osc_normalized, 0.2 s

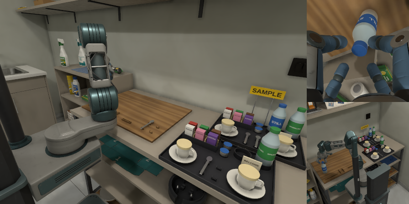R 482 265 1058, 29 6 -96, -20 98 0, 56, tips 0 -37 158, 37 0 158, 0 38 158, -38 0 158. Base. Camera -165 -596 1319, 75 54 -39, 59 -80 3

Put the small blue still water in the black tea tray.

[0.002, 0.000, -0.038, 0.000, 0.000, 0.000, 0.41, 0.000, 0.016, 0.000, -0.019, 0.000, 0.000, 0.000, -0.016, 0.000, 0.016, 0.000, 0.000, 0.000, 0.000, 0.000]
